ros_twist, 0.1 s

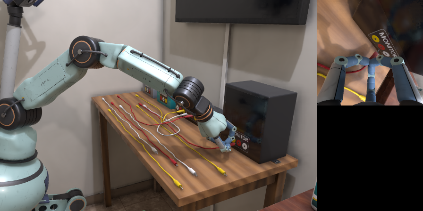R 608 -441 34, 61 -8 -79, 27 -92 30, 0, tips 0 -9 133, 4 3 130, -7 7 134. Base. Camera 45 -1046 436, 42 85 -31, 90 -44 1

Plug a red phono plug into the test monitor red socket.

twist: {linear: {x: 0.022, y: 0.003, z: 0.007}, angular: {x: 0.00, y: -0.04, z: 0.11}}
gripper: {position: 0.002}
thumb: {thumb_x: 0.000, thumb_y: 0.000, thumb_z: 0.000}
index: {index_x: 0.000, index_y: 0.000, index_z: 0.000}
middle: {middle_x: 0.000, middle_y: 0.000, middle_z: 0.000}
cmd_vel: {linear: {x: 0.000, y: 0.000}, angular: {z: 0.00}}
